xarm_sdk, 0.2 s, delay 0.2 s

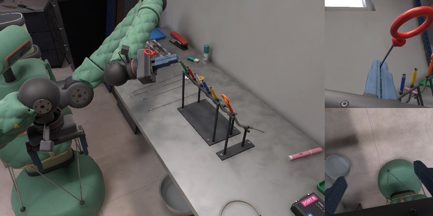R 631 116 136, 0 0 -100, 0 -100 0, 110. L 519 517 275, 55 77 32, 81 -39 -44, 0. Camera 1206 146 710, -70 33 -63, 45 89 -3
right.set_servo_cartesian([630.5, 115.6, 135.7, 179.9, 0.1, 0.0])
right.set_gripper_position(850)
left.set_servo_cartesian([519.0, 517.4, 275.1, -54.0, -56.7, -66.6])
left.set_gripper_position(0)

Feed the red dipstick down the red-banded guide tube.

right.set_servo_cartesian([630.5, 115.7, 135.7, 179.8, 0.1, 0.1])
left.set_servo_cartesian([519.8, 545.3, 264.5, -69.9, -69.2, -52.3])
